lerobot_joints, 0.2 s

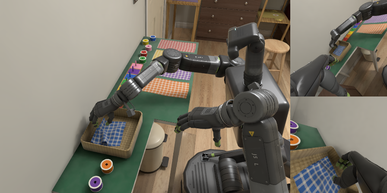R joints 112 -1 -91 60 60 -61 47, 698 108 886, 21 -4 -98, 91 37 18, 31, tips 15 24 125, 21 70 125, 4 69 125, -13 70 122, -28 72 109. L joints 128 75 -48 120 119 -106 28, 321 287 1083, 0 0 -100, -86 52 0, 96, tips 15 12 123, 21 -106 124, 4 -106 125, -13 -107 122, -28 -104 102. Torso joints 132. Base. Camera 446 702 1598, 7 -74 -67, -100 -9 -1
{"right_j1.pos": 112.4, "right_j2.pos": -1.1, "right_j3.pos": -91.1, "right_j4.pos": 60.4, "right_j5.pos": 59.9, "right_j6.pos": -61.4, "right_j7.pos": 46.8, "right_grip.pos": 32, "right_thumb_x.pos": 14.9, "right_thumb_y.pos": 24.0, "right_thumb_z.pos": 124.5, "right_index_x.pos": 20.9, "right_index_y.pos": 69.7, "right_index_z.pos": 125.4, "right_middle_x.pos": 3.7, "right_middle_y.pos": 69.4, "right_middle_z.pos": 124.9, "right_ring_x.pos": -12.8, "right_ring_y.pos": 69.6, "right_ring_z.pos": 122.0, "right_little_x.pos": -27.9, "right_little_y.pos": 71.9, "right_little_z.pos": 109.1, "left_j1.pos": 128.4, "left_j2.pos": 74.6, "left_j3.pos": -48.0, "left_j4.pos": 120.2, "left_j5.pos": 118.6, "left_j6.pos": -105.6, "left_j7.pos": 28.3, "left_grip.pos": 100, "left_thumb_x.pos": 15.1, "left_thumb_y.pos": 12.0, "left_thumb_z.pos": 123.1, "left_index_x.pos": 21.1, "left_index_y.pos": -105.7, "left_index_z.pos": 124.2, "left_middle_x.pos": 4.0, "left_middle_y.pos": -106.2, "left_middle_z.pos": 125.3, "left_ring_x.pos": -12.5, "left_ring_y.pos": -106.9, "left_ring_z.pos": 121.5, "left_little_x.pos": -28.1, "left_little_y.pos": -104.4, "left_little_z.pos": 102.2, "t1.pos": 132.1, "forward.pos": 0.0, "left.pos": 0.0, "turn_left.pos": 0.0}

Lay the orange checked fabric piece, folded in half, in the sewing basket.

{"right_j1.pos": 114.5, "right_j2.pos": 1.9, "right_j3.pos": -89.3, "right_j4.pos": 65.3, "right_j5.pos": 61.6, "right_j6.pos": -65.8, "right_j7.pos": 49.1, "right_grip.pos": 32, "right_thumb_x.pos": 14.9, "right_thumb_y.pos": 23.5, "right_thumb_z.pos": 124.0, "right_index_x.pos": 21.3, "right_index_y.pos": 69.9, "right_index_z.pos": 124.8, "right_middle_x.pos": 4.1, "right_middle_y.pos": 69.6, "right_middle_z.pos": 125.3, "right_ring_x.pos": -13.0, "right_ring_y.pos": 69.2, "right_ring_z.pos": 122.1, "right_little_x.pos": -27.8, "right_little_y.pos": 72.0, "right_little_z.pos": 109.0, "left_j1.pos": 128.4, "left_j2.pos": 74.6, "left_j3.pos": -48.0, "left_j4.pos": 120.2, "left_j5.pos": 118.6, "left_j6.pos": -105.6, "left_j7.pos": 28.3, "left_grip.pos": 100, "left_thumb_x.pos": 15.1, "left_thumb_y.pos": 12.0, "left_thumb_z.pos": 123.1, "left_index_x.pos": 21.1, "left_index_y.pos": -105.7, "left_index_z.pos": 124.2, "left_middle_x.pos": 4.0, "left_middle_y.pos": -106.2, "left_middle_z.pos": 125.3, "left_ring_x.pos": -12.5, "left_ring_y.pos": -106.9, "left_ring_z.pos": 121.5, "left_little_x.pos": -28.1, "left_little_y.pos": -104.4, "left_little_z.pos": 102.2, "t1.pos": 132.1, "forward.pos": 0.0, "left.pos": 0.0, "turn_left.pos": 0.0}
